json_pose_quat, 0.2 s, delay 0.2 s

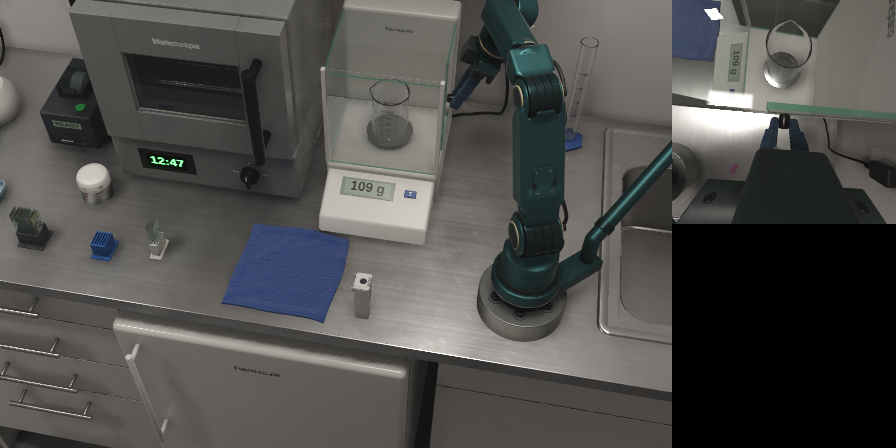R 315 -90 203, 33 20 -92, 70 -71 10, 15. Camera -591 707 1299, 55 -32 -77, -54 -84 -3
{"arm": {"position": [0.315, -0.090, 0.203], "rotation": [0.029, -0.904, -0.380, -0.194], "gripper": 0.015}}

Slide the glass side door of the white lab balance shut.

{"arm": {"position": [0.281, -0.057, 0.203], "rotation": [0.034, -0.904, -0.381, -0.191], "gripper": 0.011}}
